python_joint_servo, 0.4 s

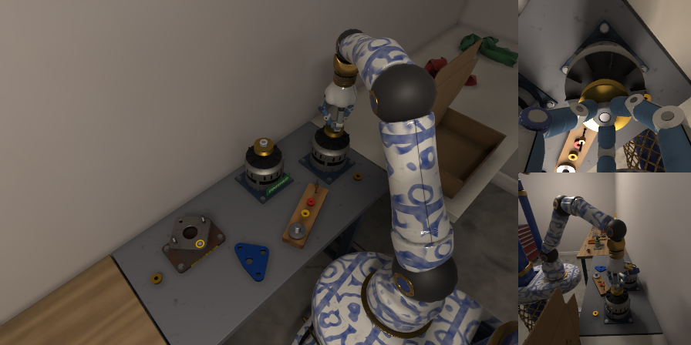R joints 16 29 -28 86 14 68 123, 458 -297 179, 0 -1 -100, -98 -18 0, 16, tips 0 -16 145, 15 5 145, -12 10 145. Torso joints 497. Base. Camera 106 391 836, 45 -46 -77, -73 -69 -2
arm.servo_j([0.288, 0.504, -0.496, 1.507, 0.246, 1.189, 2.142])
arm.gripper.move(0.016)
arm.move_thumb(0.000, -0.016, 0.145)
arm.move_index(0.015, 0.005, 0.145)
arm.move_middle(-0.012, 0.010, 0.145)
torso.move(0.497)
base.move(0.000, 0.000, 0.000)

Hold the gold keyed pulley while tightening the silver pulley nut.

arm.servo_j([0.264, 0.515, -0.535, 1.500, 0.269, 1.201, 2.310])
arm.gripper.move(0.001)
arm.move_thumb(0.000, 0.003, 0.135)
arm.move_index(-0.013, -0.003, 0.127)
arm.move_middle(0.007, -0.008, 0.129)
